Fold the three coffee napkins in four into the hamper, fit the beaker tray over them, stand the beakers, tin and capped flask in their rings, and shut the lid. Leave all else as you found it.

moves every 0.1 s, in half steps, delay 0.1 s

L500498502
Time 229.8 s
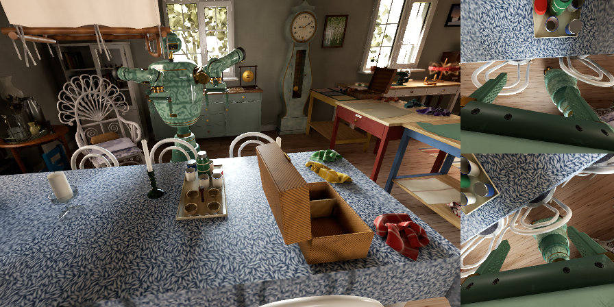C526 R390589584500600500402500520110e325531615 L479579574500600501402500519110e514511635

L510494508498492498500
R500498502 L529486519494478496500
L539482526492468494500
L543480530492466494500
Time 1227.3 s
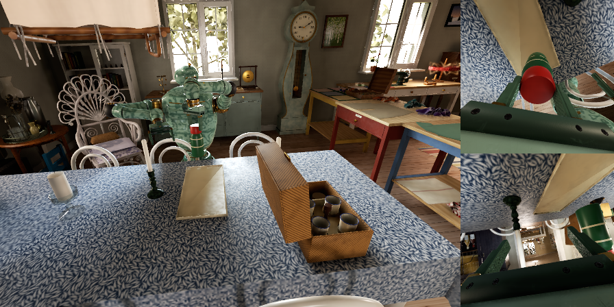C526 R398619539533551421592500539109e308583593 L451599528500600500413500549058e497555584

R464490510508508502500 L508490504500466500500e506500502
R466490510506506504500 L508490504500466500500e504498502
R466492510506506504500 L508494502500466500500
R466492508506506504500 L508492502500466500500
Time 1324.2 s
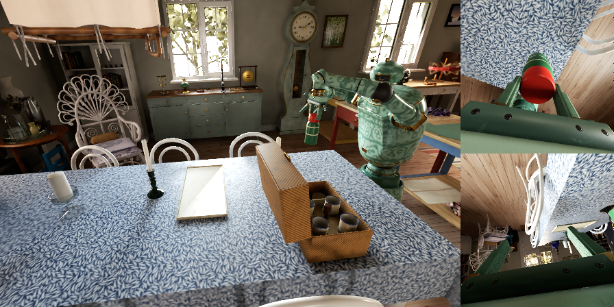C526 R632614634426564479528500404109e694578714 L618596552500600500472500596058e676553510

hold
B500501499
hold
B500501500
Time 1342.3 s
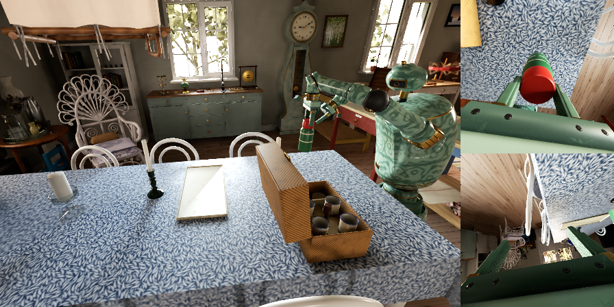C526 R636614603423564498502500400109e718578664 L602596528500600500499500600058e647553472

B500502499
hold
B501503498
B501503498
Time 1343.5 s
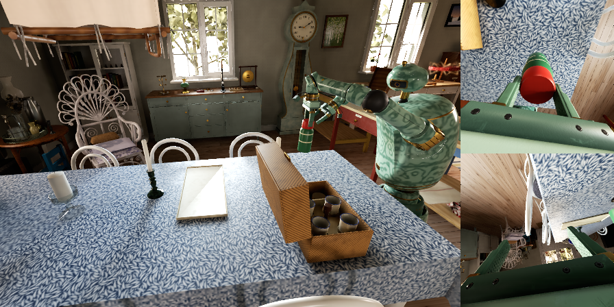C526 R636614601423564500500500400109e719578661 L601596527500600500500500600058e645553470

B500505497
B500505497
B500505497
B500506497
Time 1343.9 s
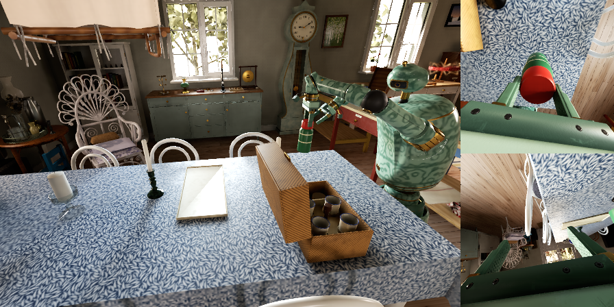C526 R636614600423564500499500400109e719578660 L600596526500600500501500600058e644553469

B501506497
B501506497
B500505497
B500505497
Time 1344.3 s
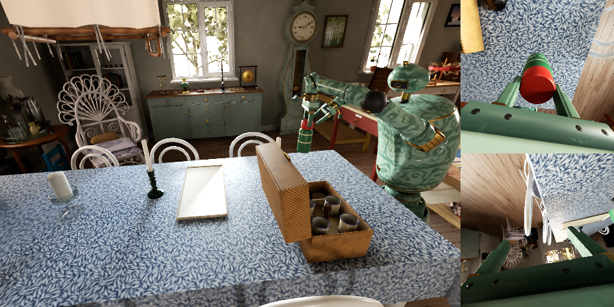C526 R636614599423564501498500400109e719578658 L599597525500600500502500600058e642553468

B500505497
B500506497
B501506497
B501505497
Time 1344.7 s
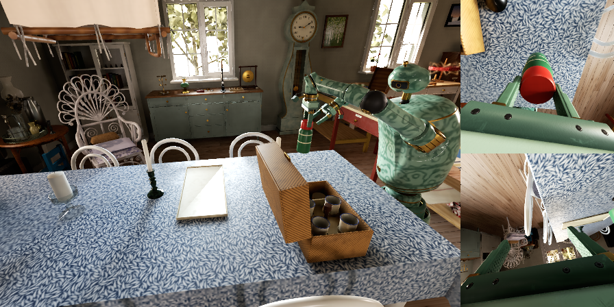C526 R636614598423564502498500400109e720578656 L599596525500600500503500600058e641553467

B500504497
B500505497
B500505497
B500504498
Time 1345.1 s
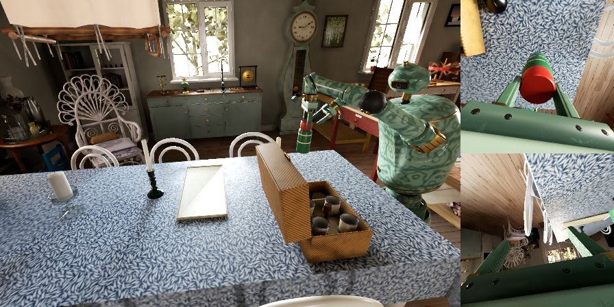C526 R636614597423564502497500400109e721578654 L598596524500600500504500600058e640553466

B500504498
B501504498
B501503498
B500503498
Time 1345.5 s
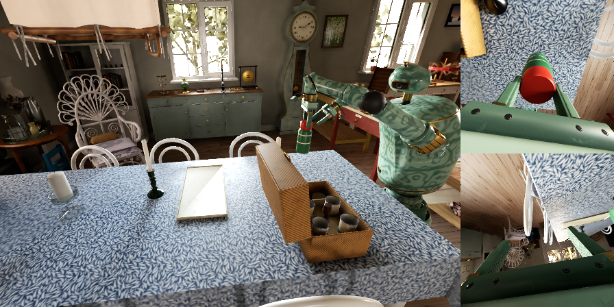C526 R636614596423564503496500400109e721578652 L597596523500600500504500600058e639553465

hold
B500502499
B500502499
B500502499
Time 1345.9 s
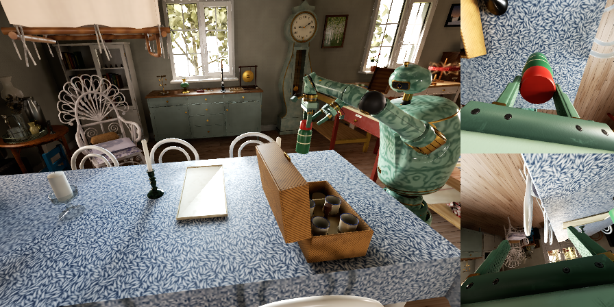C526 R636614596423564503496500400109e721578652 L597596523500600500505500600058e639553464

hold
B500501499
hold
hold
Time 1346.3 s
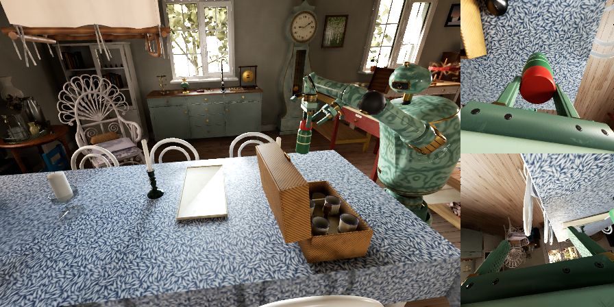C526 R636614595423564504495500400109e721578651 L597596523500600500505500600058e638553464

B500501500
B500502499
B501503498
B501504498
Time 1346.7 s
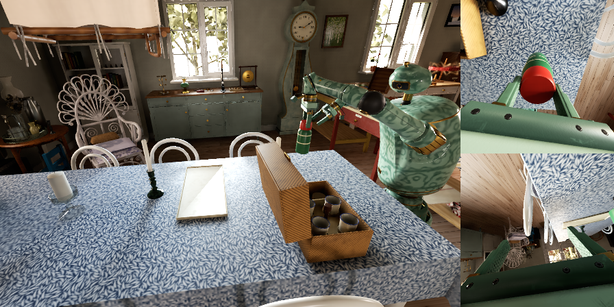C526 R636614595424564504495500400109e721578651 L597596523500600500505500600058e638553464

B500504498
B500505497
B500505497
B500505497
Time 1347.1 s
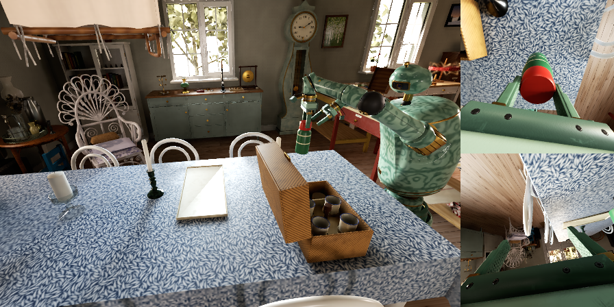C526 R636614594424564504494500400109e722578649 L596596522500600500506500600058e637553463

B500504497
B501504498
B501504498
hold
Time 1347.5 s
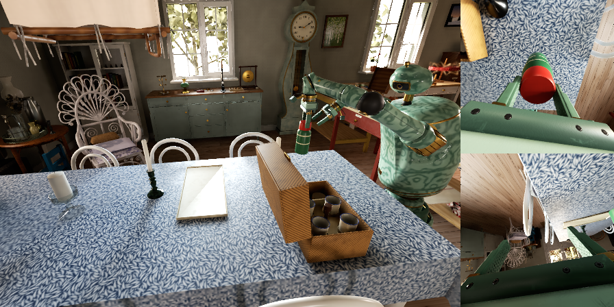C526 R636614593424564505494500400109e722578648 L596596522500600500507500600058e636553462

hold
hold
hold
hold
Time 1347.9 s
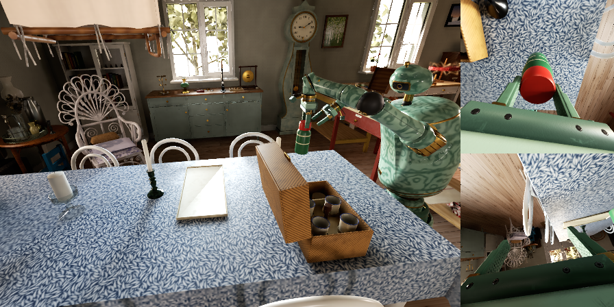C526 R636614593424564505493500400109e722578648 L595596521500600500507500600058e635553462

hold
hold
L501494468500498500500
L497496436
L494494420500498498500
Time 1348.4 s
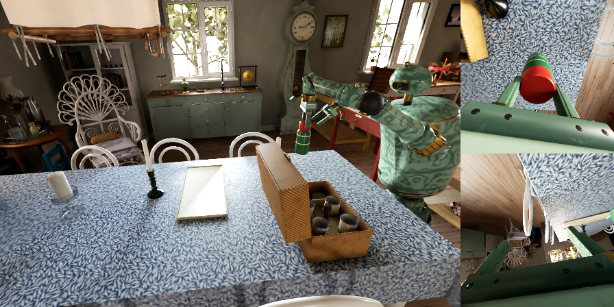C526 R636614593424564505493500400109e722578648 L595597517500600499506501600058e635553456

L496494422500496498500
L497494426
L497494426500496498500
L497494424
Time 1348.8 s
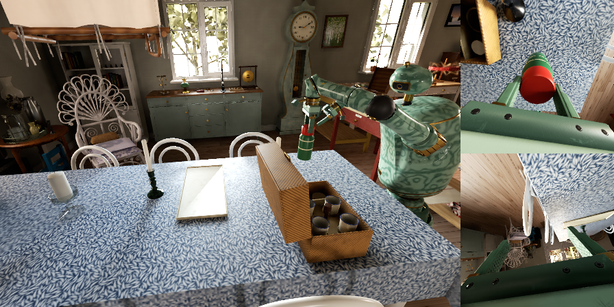C526 R636614593424564505493500400109e722578648 L594597503501600499504500600058e636554446

L495496424500498498500
L495496426502496500500
L497494426
L497494424500498498500
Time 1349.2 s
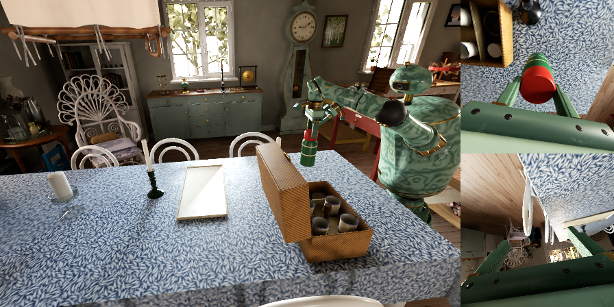C526 R636614593424564505493500400109e722578648 L592597487502600500502500600058e639556433

L495494426500496498500
L485496429500494500500
L475496431500494500500
L469498433500494500500
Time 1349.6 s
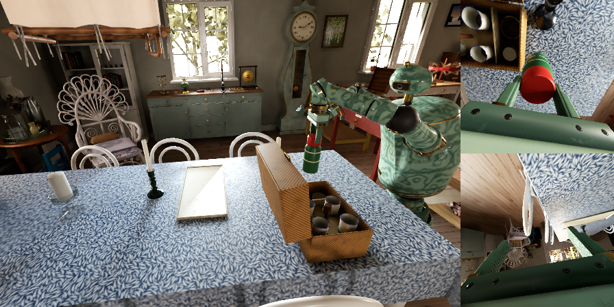C526 R636614593424564505493500400109e722578648 L589597469503600501499499600058e642559423

L469498433500492500500
L469498431498492500500
L469498433498492500500
L469498433500494500500
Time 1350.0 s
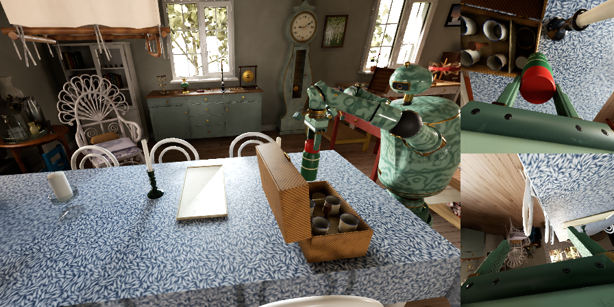C526 R636614593424564505493500400109e722578648 L583597456504600501494500600058e642561421

L471498437500494502500
L472506457
L473514479
L474520491
